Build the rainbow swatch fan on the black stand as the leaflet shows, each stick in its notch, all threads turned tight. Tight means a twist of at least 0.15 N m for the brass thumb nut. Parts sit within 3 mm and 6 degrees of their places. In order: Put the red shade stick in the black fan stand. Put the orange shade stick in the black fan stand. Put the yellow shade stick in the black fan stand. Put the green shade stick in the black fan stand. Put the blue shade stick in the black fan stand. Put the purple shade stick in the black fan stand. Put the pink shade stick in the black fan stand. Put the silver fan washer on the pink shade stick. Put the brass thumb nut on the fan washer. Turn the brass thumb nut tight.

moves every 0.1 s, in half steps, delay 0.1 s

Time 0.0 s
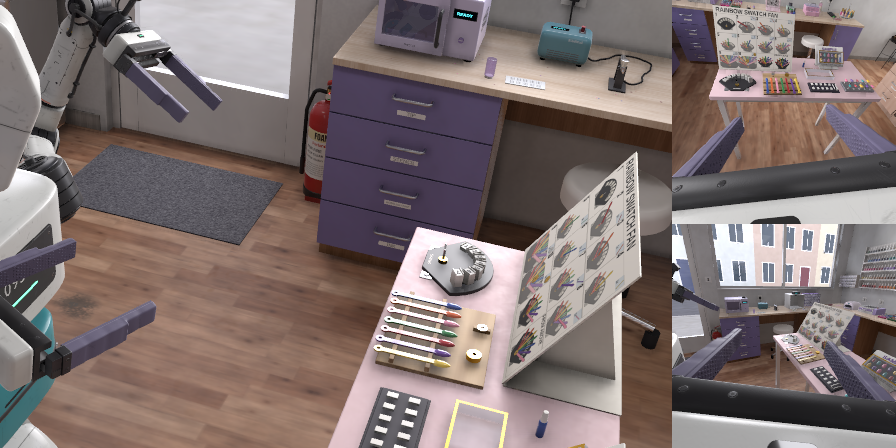C533 R451657453561507579578512438128e419724380 L458670593578550462471475408128e376705617

hold
Re484496483
Re459490460
Re442484446
Re436480445
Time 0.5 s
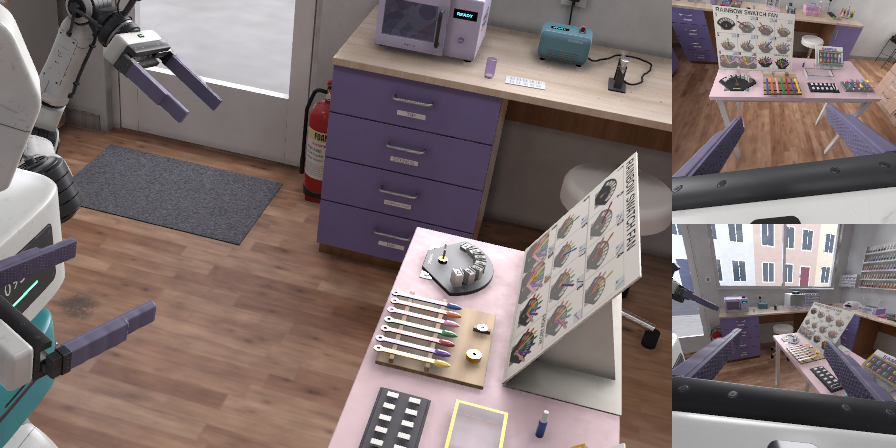C533 R451657453561507579578512438128e415723375 L458670593578550462471475408128e376705617

Re434476448
Re434472453
Re434468457
Re433462464
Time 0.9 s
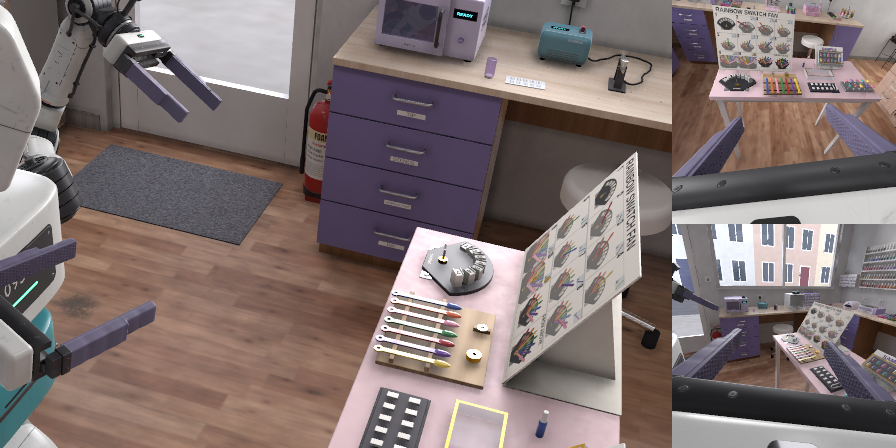C533 R451657453561507579578512438128e401718364 L458670593578550462471475408128e376705617

Re434464466
Re436458472
Re444460478
hold
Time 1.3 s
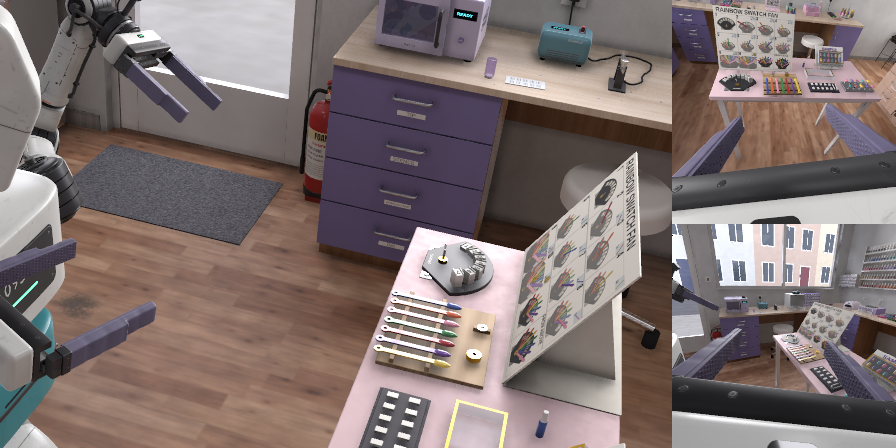C533 R451657453561507579578512438128e387709357 L458670593578550462471475408128e376705617

hold
hold
B500500501
B500500507
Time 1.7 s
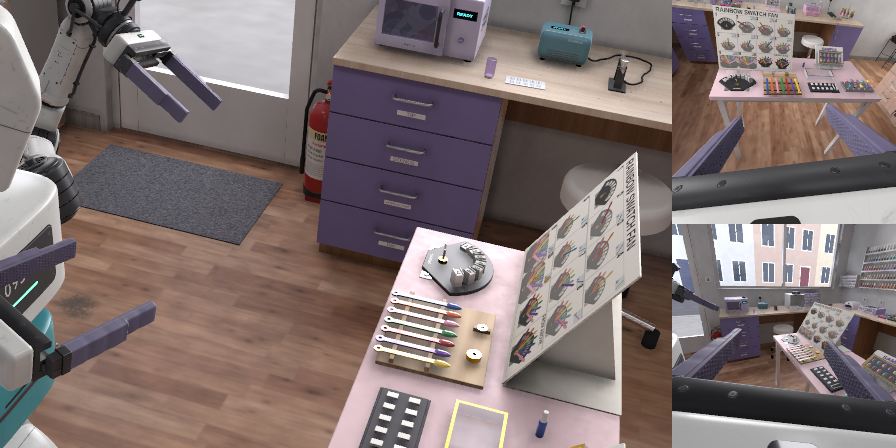C533 R451657453561507579578512438128e383707355 L458670593578550462471475408128e376705617

B500500517
B500500528
L499500502 B500500539
B500500548
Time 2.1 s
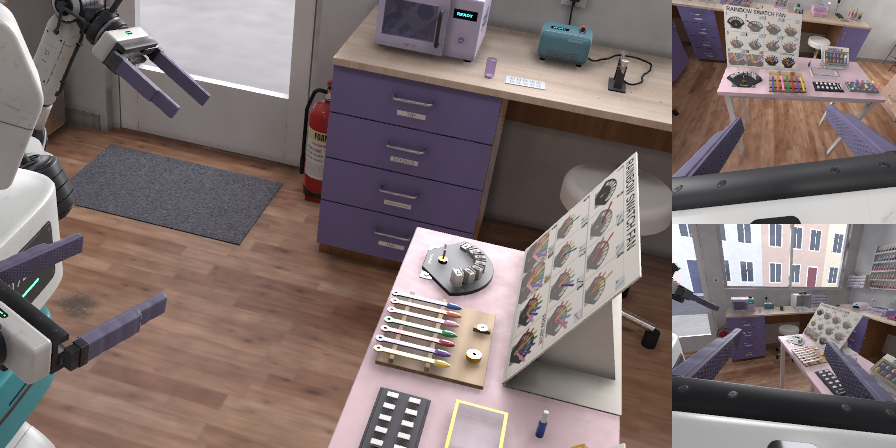C533 R454657458556507582582512443128e389707356 L452670598580550467476475406128e370705617

R501500503 L497500501 B500500556
B500500563
B500500570
B500500574
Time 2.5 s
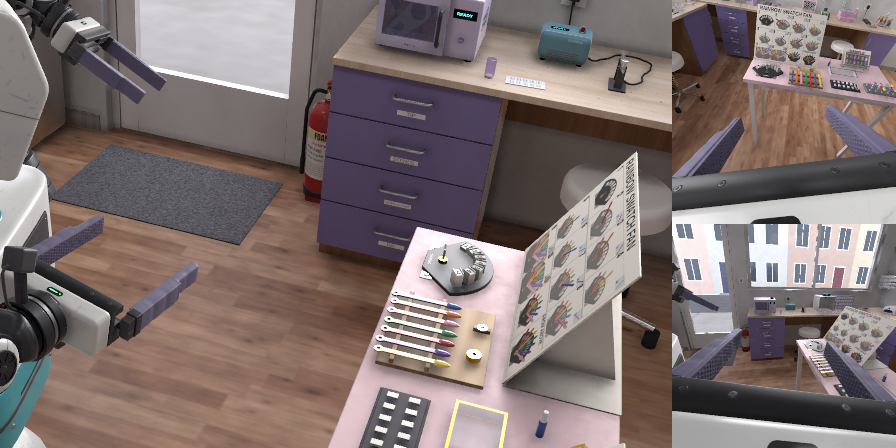C533 R459657472541507591590512459128e412707360 L432670610585550482493475403128e350705614

B500500577
B500500579
B500500580
B500500578
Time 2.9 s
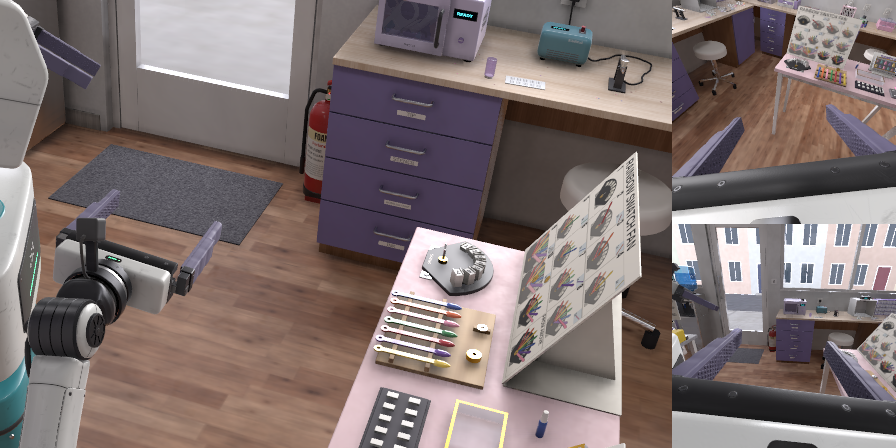C533 R461657492518507598597512481128e441707372 L402670619587549502516475404128e322705605

B500500575
L500500500 B500500570
B500500564
B500500557
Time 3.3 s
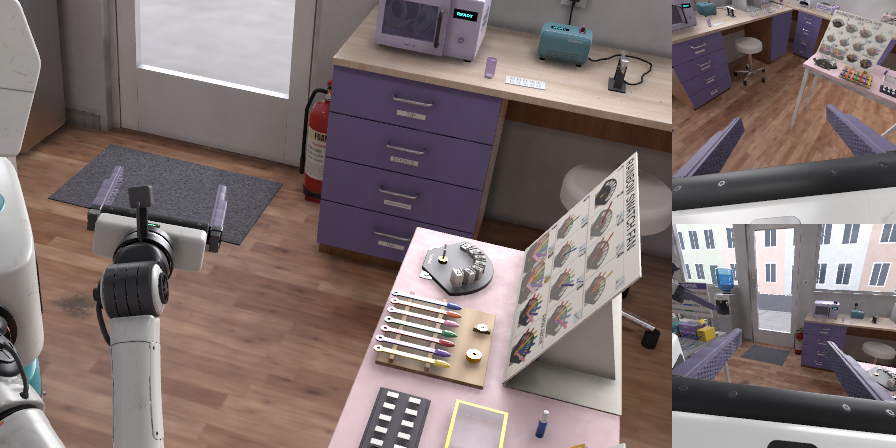C533 R458657511496507600599512503128e467707390 L373670622584549521537475410128e298706589

B500500550
B500500540
R501500498 L502500501 B500500530
B500500520
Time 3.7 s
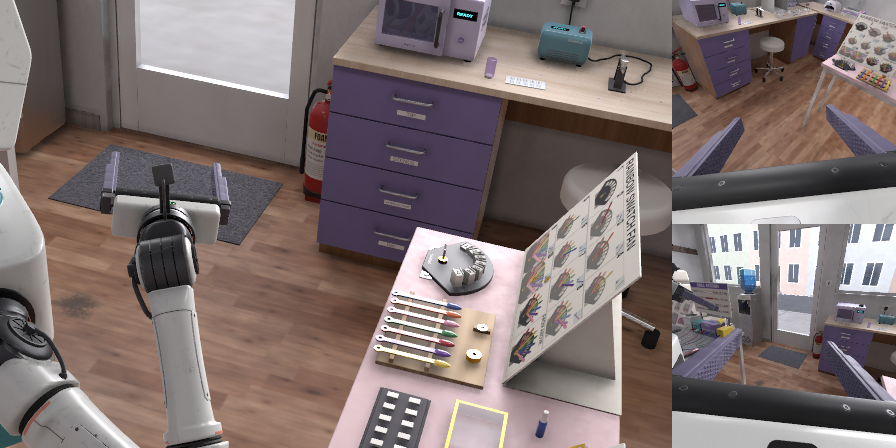C533 R455657522482507598598512517128e482707405 L355670620580549533549475417128e283706576

B500500509
L502500501 B506500502
R501500498 B519500499
B534500500
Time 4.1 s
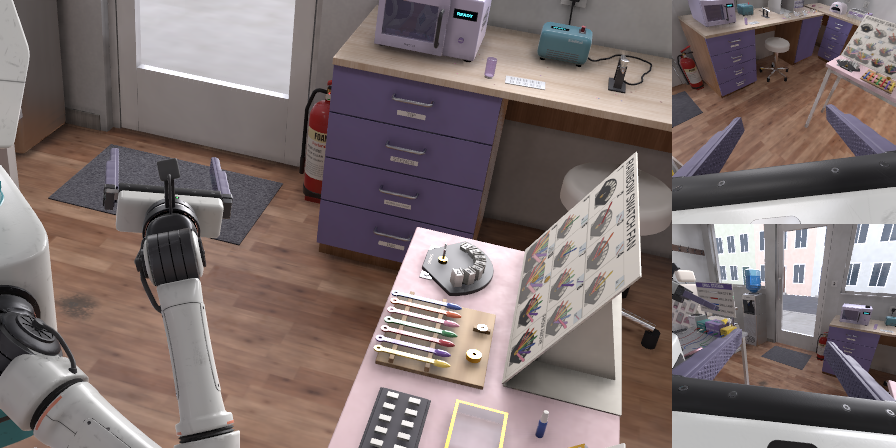C533 R455657525480507598597512519128e485707409 L353669621580549535551475418128e281705573

L505502503 B547500500
B554500500
B557500500
B555500500
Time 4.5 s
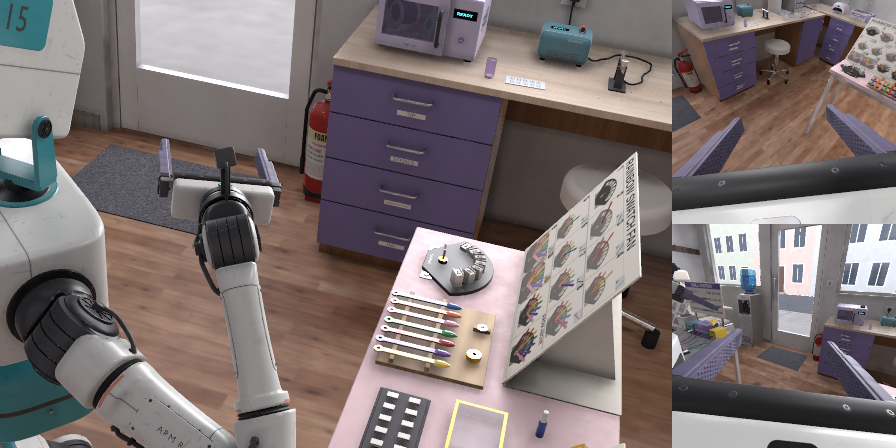C533 R473657537480507598597512519128e500707419 L371670633580550535551475418128e296705584

B549500500
B538500500
B524500500
hold
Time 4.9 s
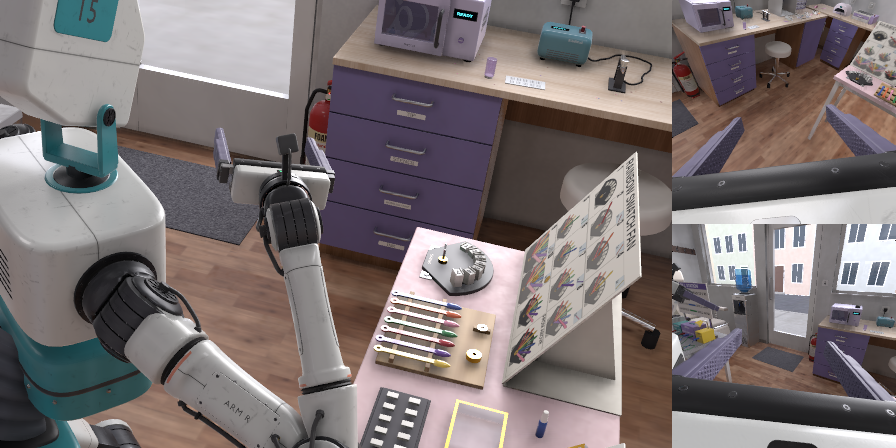C533 R489658548480507598597512520128e518707432 L387670644579550535551475418128e314705596

B500500494
B498500484
B499500473
B500500463
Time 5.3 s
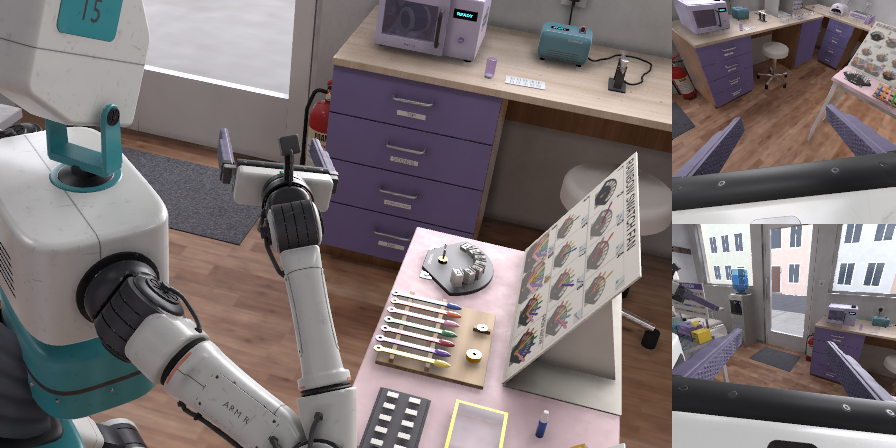C533 R490657546483507598598512516128e518707431 L391670645581550532549475416128e317705599

L503500499 B501500453
B501500444
B500500437
R501500498 L500500500 B500500432
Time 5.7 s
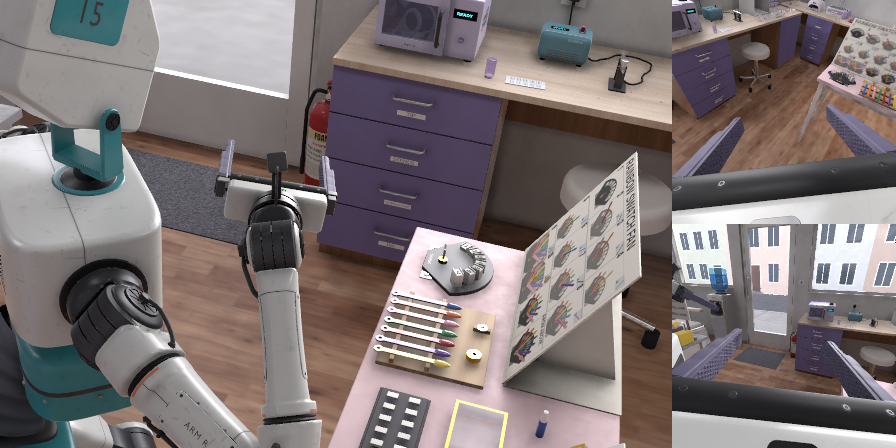C533 R494657534498507600599512501128e505707417 L412670646585550520536475410128e330705611

B500500427
B500500423
B500500421
B500500421
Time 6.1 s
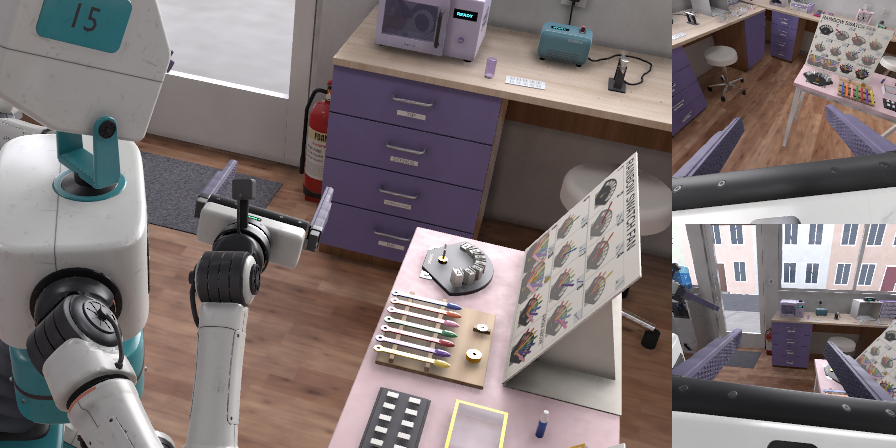C533 R496657514520507598597512479128e481707399 L441670643587550500514475404128e352705627

B500500423
B500500426
B500500430
B500500435
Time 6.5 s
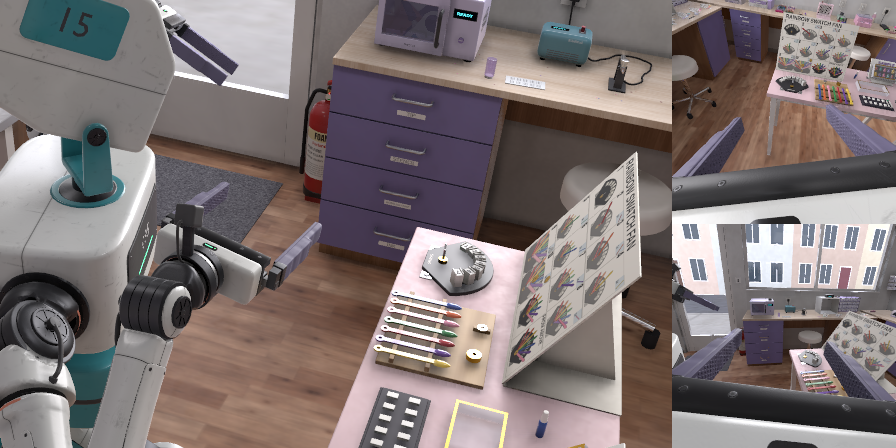C533 R493657495542507590590512457128e452707386 L469670633585550480492475403128e380705638

B500500442
B500500450
R499500502 B500500459
B500500468
